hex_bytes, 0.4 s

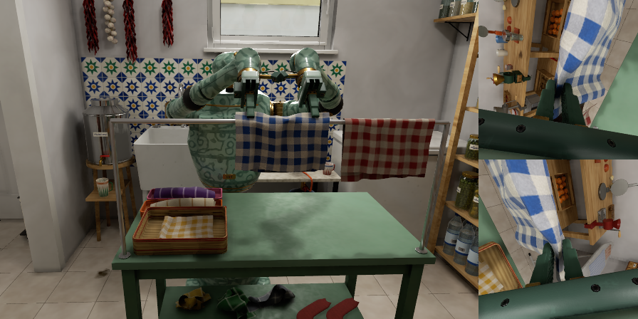R 33 164 918, 3 68 -74, 3 -74 -67, 14. L 213 161 929, 5 68 -73, -3 74 68, 12. Base. Camera 596, 0 30 95, 100 -2 0

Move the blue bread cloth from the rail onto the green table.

8068087AC7FF7EC80FEA77FC8047A8800800800F50800800800
